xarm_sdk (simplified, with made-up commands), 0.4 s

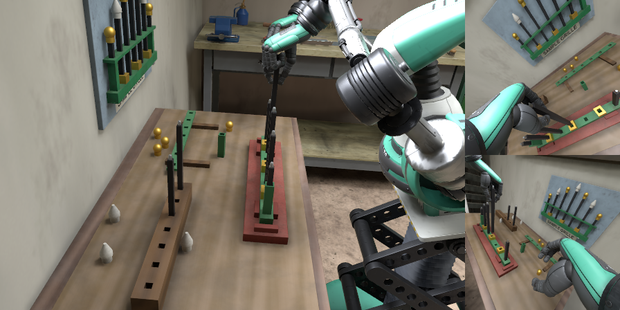R 426 -395 279, 2 42 -91, 84 49 24, 43, tips 15 18 124, 24 75 126, 6 76 125, -10 41 66, -21 39 60. L 453 -18 309, 1 2 -100, -100 -4 -1, 1, tips 15 -35 124, 17 -58 125, 7 -45 63, -10 -42 56, -22 -42 51. Base. Camera 497 935 615, 5 -88 -48, -100 -8 5
right.set_servo_cartesian([426.1, -394.8, 278.6, 165.1, -20.2, 125.5])
right.set_gripper_position(377)
right.move_thumb(14.9, 17.9, 124.0)
right.move_index(24.0, 75.5, 125.7)
right.move_middle(6.2, 75.5, 125.1)
right.move_ring(-9.7, 40.5, 65.9)
right.move_little(-21.2, 39.0, 59.5)
left.set_servo_cartesian([452.7, -17.9, 309.0, -179.6, 1.3, -87.7])
left.set_gripper_position(11)
left.move_thumb(15.4, -35.2, 124.2)
left.move_index(16.5, -57.8, 125.1)
left.move_middle(6.6, -44.9, 63.2)
left.move_ring(-10.4, -41.9, 56.1)
left.move_little(-21.9, -41.8, 50.8)
base.move(0.0, 0.0, 0.0)

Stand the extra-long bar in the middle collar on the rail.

right.set_servo_cartesian([426.2, -394.6, 278.4, 165.1, -20.2, 125.5])
right.set_gripper_position(379)
right.move_thumb(15.0, 17.8, 124.0)
right.move_index(23.9, 75.5, 125.7)
right.move_middle(6.2, 76.1, 125.1)
right.move_ring(-9.8, 40.6, 65.4)
right.move_little(-21.0, 38.9, 59.6)
left.set_servo_cartesian([452.8, -18.6, 287.2, -179.7, 1.4, -87.3])
left.set_gripper_position(0)
left.move_thumb(17.3, -44.2, 122.2)
left.move_index(17.6, -49.8, 122.4)
left.move_middle(6.6, -44.9, 63.1)
left.move_ring(-10.4, -42.9, 55.1)
left.move_little(-21.3, -41.4, 51.1)
base.move(0.1, 0.0, 0.0)
